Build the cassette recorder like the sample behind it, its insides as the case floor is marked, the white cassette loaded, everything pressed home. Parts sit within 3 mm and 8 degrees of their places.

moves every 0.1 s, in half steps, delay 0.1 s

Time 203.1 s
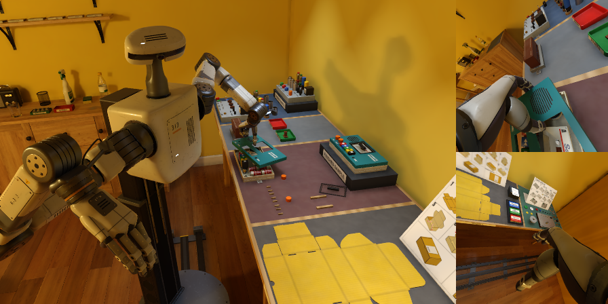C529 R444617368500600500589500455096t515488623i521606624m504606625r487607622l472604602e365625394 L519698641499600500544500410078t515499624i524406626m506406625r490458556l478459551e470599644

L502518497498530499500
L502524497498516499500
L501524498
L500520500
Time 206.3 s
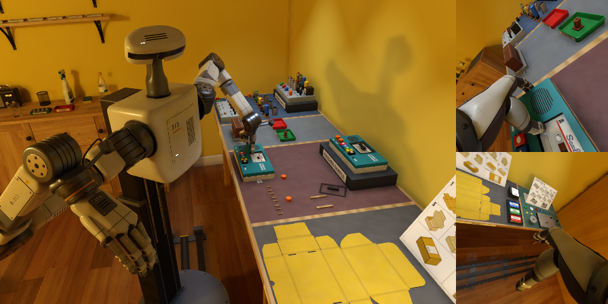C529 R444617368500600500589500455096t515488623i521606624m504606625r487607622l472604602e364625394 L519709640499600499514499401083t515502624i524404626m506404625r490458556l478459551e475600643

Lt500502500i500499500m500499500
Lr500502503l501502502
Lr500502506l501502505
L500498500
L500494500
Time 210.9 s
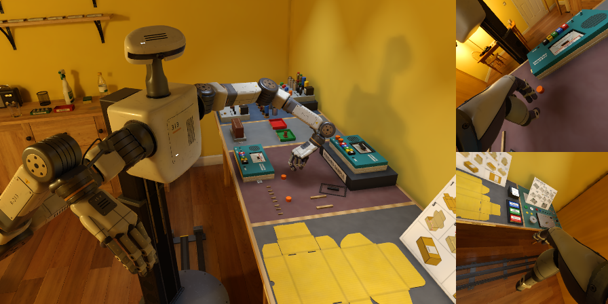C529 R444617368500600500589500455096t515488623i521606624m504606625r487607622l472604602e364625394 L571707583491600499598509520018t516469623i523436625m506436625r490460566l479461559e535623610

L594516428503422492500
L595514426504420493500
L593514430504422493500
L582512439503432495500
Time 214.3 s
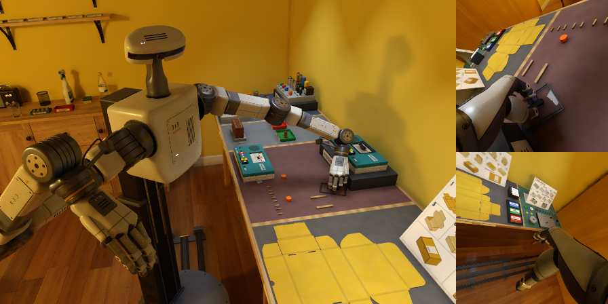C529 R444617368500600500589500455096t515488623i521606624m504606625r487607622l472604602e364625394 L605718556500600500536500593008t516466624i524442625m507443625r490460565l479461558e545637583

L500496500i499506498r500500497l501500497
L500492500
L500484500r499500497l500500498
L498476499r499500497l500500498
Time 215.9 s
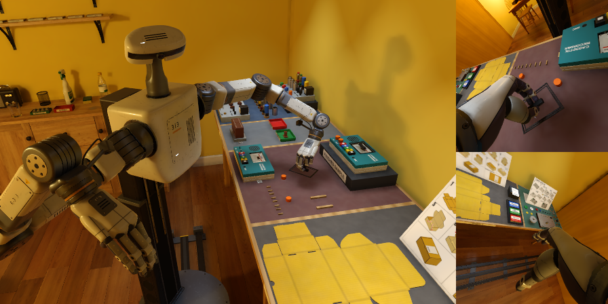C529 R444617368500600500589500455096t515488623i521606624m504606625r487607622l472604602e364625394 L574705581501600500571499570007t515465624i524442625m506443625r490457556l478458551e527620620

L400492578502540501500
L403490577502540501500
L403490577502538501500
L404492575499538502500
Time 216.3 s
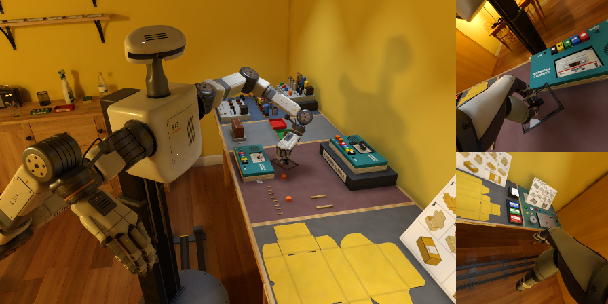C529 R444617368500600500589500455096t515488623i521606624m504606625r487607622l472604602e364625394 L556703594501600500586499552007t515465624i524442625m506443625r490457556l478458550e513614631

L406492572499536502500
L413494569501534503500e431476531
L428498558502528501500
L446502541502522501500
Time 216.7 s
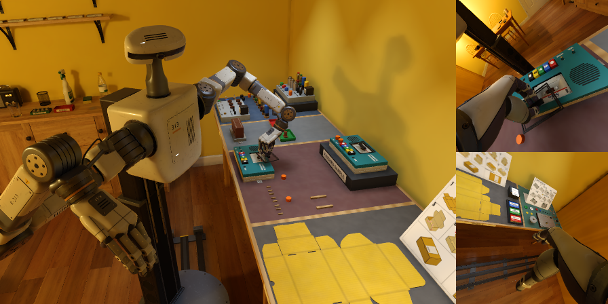C529 R444617368500600500589500455096t515488623i521606624m504606625r487607622l472604602e364625394 L535701611501600500597499525007t515465624i524442625m506443625r490457556l478458550e499608638

L466506526502514501500
L483512515
L494512506
L499512502
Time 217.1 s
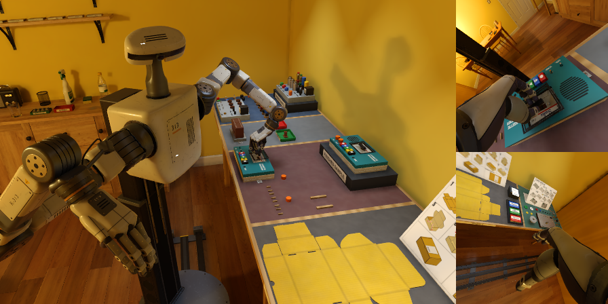C529 R444617368500600500589500455096t515488623i521606624m504606625r487607622l472604602e365625393 L527703617501600500599499514007t515465624i524442625m506443625r490457556l478458550e493606640

hold
L501504498
hold
hold
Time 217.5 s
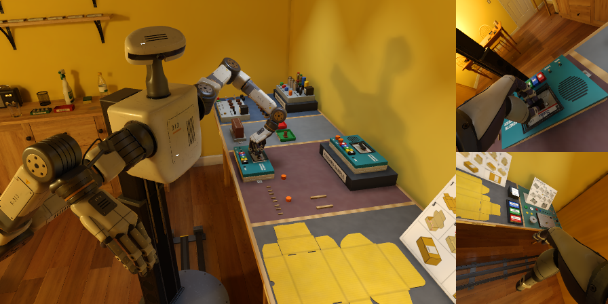C529 R444617368500600500589500455096t515488623i521606624m504606625r487607622l472604602e365625393 L527704618500600500599500514007t515465624i524442625m506443625r490457556l478458550e494606640

hold
L499500502499502502500
L499502502499506502500
L499504502499508502500
L498504503499508502500
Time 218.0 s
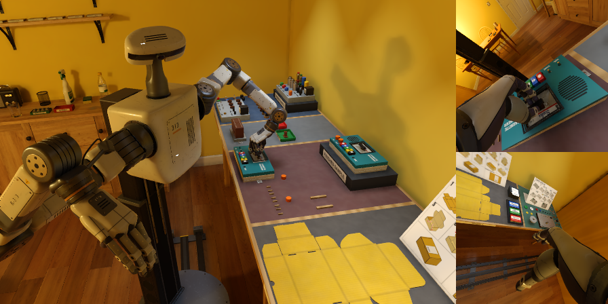C529 R444617368500600500589500455096t515488623i521606624m504606625r487607622l472604602e365625393 L527705618500600500599500512007t515465624i524442625m506443625r490457556l478458550e494606640

L498506503498506503500
L499508502
L500510500
hold
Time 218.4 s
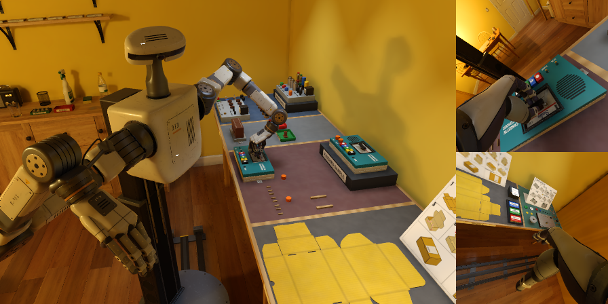C529 R444617368500600500589500455096t515488623i521606624m504606625r487607622l472604602e365625393 L526706618498600499600502508007t515465624i524442625m506443625r490457556l478458550e496607640

L500504500
L500500500
hold
hold
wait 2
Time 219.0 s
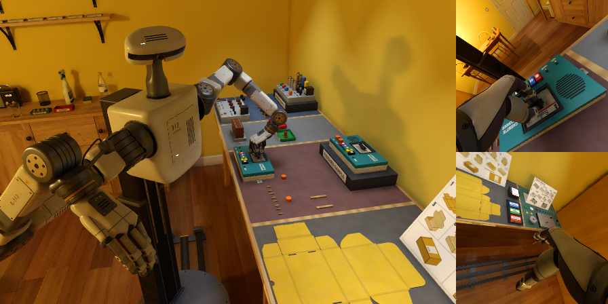C529 R444617368500600500589500455096t515488623i521606624m504606625r487607622l472604602e365625393 L526706618498600499600502509009t515466624i524442625m506443625r490457556l478458550e496607639

hold
Lt500492498i499503499m500504498
Lt500499500i500501500m500501500
Lt500502500i500498500m500498500
Li500498500m500498500
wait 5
L500496500
L500492500
L500484500
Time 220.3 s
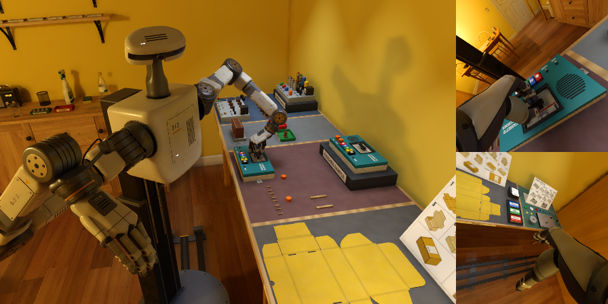C529 R444617368500600500589500455096t515488623i521606624m504606625r487607622l472604602e365625393 L526706618498600499600502509012t515467624i523440625m506441625r490457556l478458550e496607639

L498482499501500503500t500510500i500491500m500489500r500501502l500501501
L495484497501500506500t500509500i500490500m500488500r500504504l500501503
L491490496501500510500r500501505l501502506
L489494495500500514500t500503500i500496500r500501503l501501504
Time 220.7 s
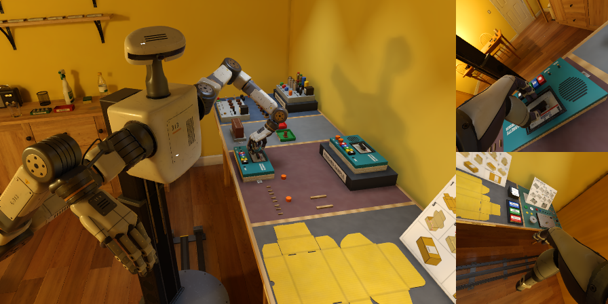C529 R444617368500600500589500455096t515488623i521606624m504606625r487607622l472604602e365625393 L525703618495600499600505509029t515475624i523432625m506431625r490460559l478459553e495606640

L489496495499500516500r500499505
L487496494499500516500l500500502
L486498496500500514500
L488504497501500513500r500500502l500500502
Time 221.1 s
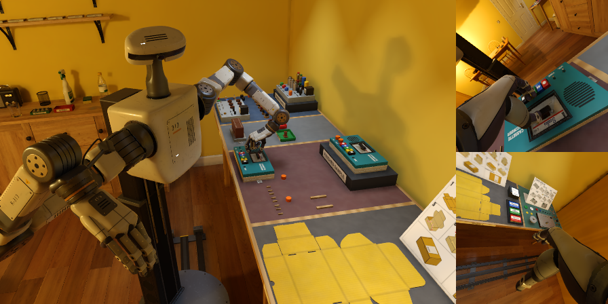C529 R444617368500600500589500455096t515488623i521606624m504606625r487607622l472604602e365625393 L523702617485599499598515508033t515477624i523429625m506429625r490459564l478460557e497607639

L492510497501500510500l500500502
L497516498r500501501
L500520500r500501501
L499526502l501500501
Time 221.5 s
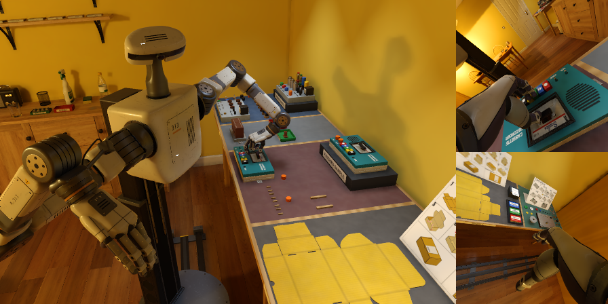C529 R444617368500600500589500455096t515488623i521606624m504606625r487607622l472604602e365625393 L521703616480598499598520509032t516476624i523429625m506429625r490459566l478460559e500609638

L496530502t499502501
L496530502
L495532504t498504502
Lt497505503
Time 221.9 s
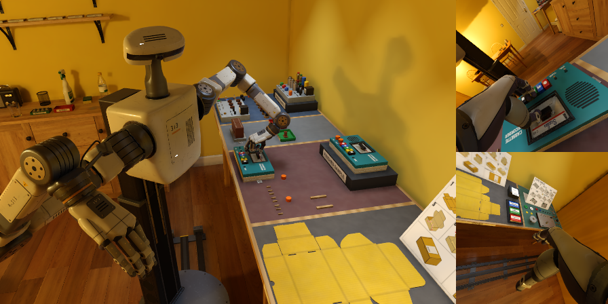C529 R443618367500600500589500455096t515488623i521606624m504606625r487607622l472604602e364625394 L522704616482598500598518509029t517474622i523429625m506429625r490460566l479461560e501609638

Lt497507503
hold
Lt496509503
Lt496510503
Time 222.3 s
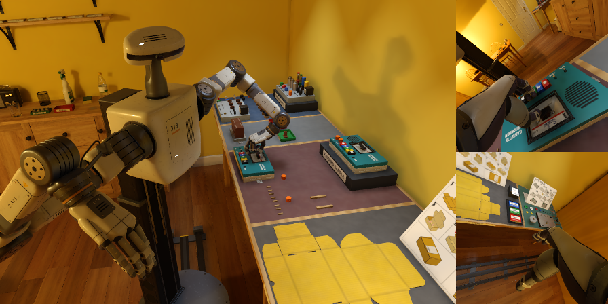C529 R443618367500600500589500455096t515488623i521606624m504606625r487607622l472604602e364625394 L522704616483598500598517509029t516473623i523429625m506429625r490460566l479461560e501609638

L493528503
L493522503t496511503
L493510503t496512502
L496496502t496512502
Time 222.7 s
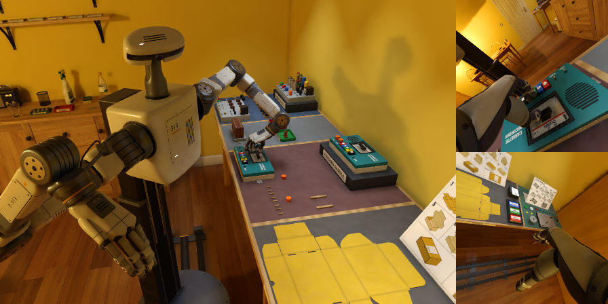C529 R443618367500600500589500455096t515488623i521606624m504606625r487607622l472604602e365625393 L522703616482598500598518509030t515475625i523429625m506429625r490460566l479461560e500609638

L501482496
L506466487
L512466467500500500500t501497499
L520478448499500497500t503493498
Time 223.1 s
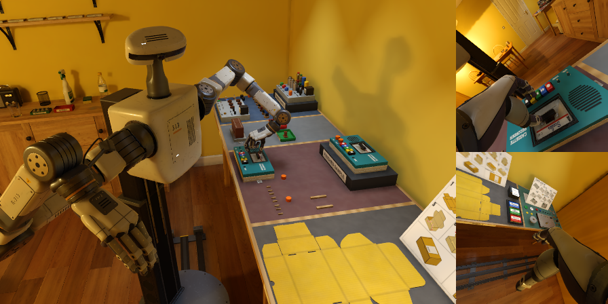C529 R444617368500600500589500455096t515488623i521606624m504606625r487607622l472604602e365625393 L522699615480598499598520509041t512485626i523429625m506429625r490460566l479461560e499608638

L533500421499498494500t503493498
L542518405500498493500
L547528390501498491500
L548528385501498491500
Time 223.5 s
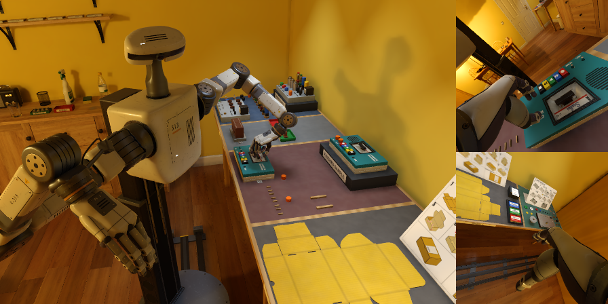C529 R444617368500600500589500455096t515488623i521606624m504606625r487607622l472604602e365625393 L527698601483599499598517509034t515478624i523429625m506429625r490460566l479461560e505611636

L547528382499496490500
L548528385499496490500e572534447
L548530385499498490500e573534438
L551530385499498490500e574532429
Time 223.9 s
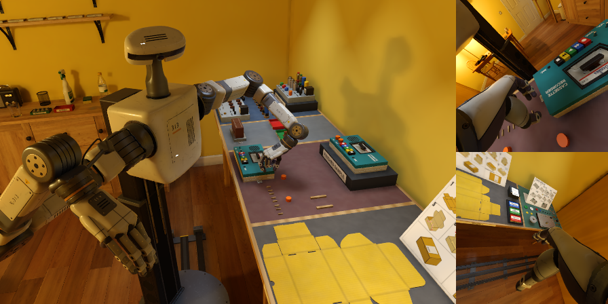C529 R444617368500600500589500455096t515488623i521606624m504606625r487607622l472604602e365625393 L538705575490600500599510511033t515477624i523429625m506429625r490460566l479461560e519619626

L548530385501498491500e566536426
L547528387501498491500e562532421
L542526398501498491500e553528425
L536522413501498491500e538526436
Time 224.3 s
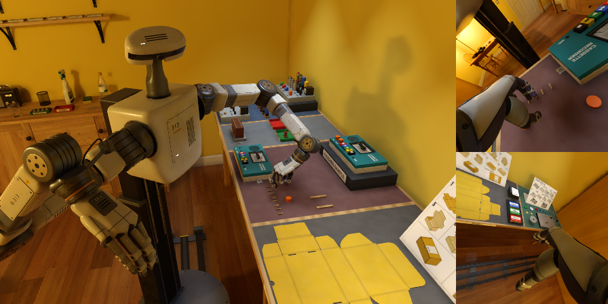C529 R444617368500600500589500455096t515488623i521606624m504606625r487607622l472604602e365625393 L548711552496600501599504513033t515477624i523429625m506429625r490460566l479461560e534626611

L525516437500498493500e524522453
L515510460e517512468
L509504482
L504502493
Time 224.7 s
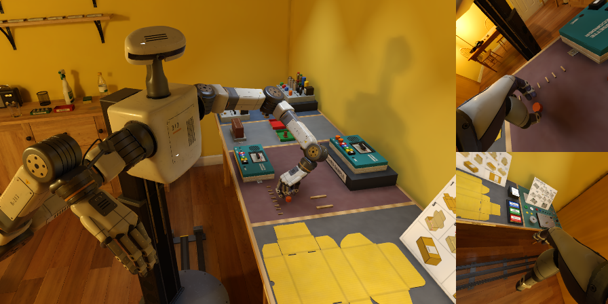C529 R444617368500600500589500455096t515488623i521606624m504606625r487607622l472604602e365625393 L553714540500600501599500514033t515477624i523429625m506429625r490460566l479461560e540630600

hold
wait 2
L500502500
L500506500
L500512500
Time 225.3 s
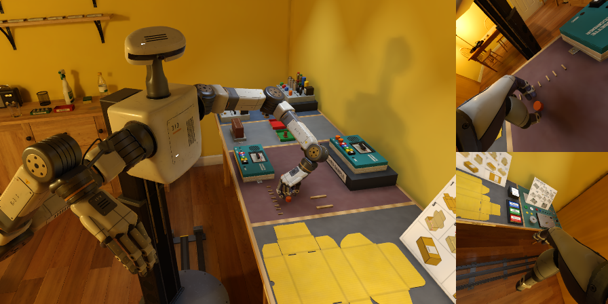C529 R444617368500600500589500455096t515488623i521606624m504606625r487607622l472604602e365625393 L553714540500600501599500514033t515477624i523429625m506429625r490460566l479461560e540630599

L500516500
L500518500
L500518500498500499500
L500514500
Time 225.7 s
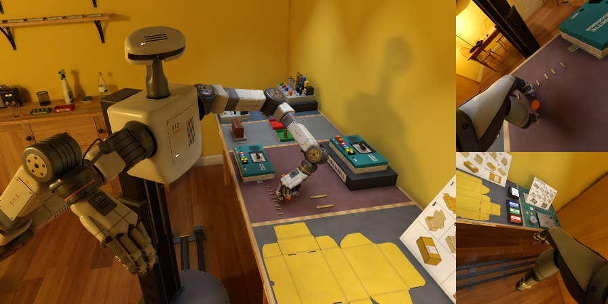C529 R444617368500600500589500455096t515488623i521606624m504606625r487607622l472604602e365625393 L553716540500600501599500514033t515477624i523429625m506429625r490460566l479461560e540631598

L500510500t500496500i500504500m500505500
L500504500
Li500504500m500505500
Lt500497500i500504500m500505500
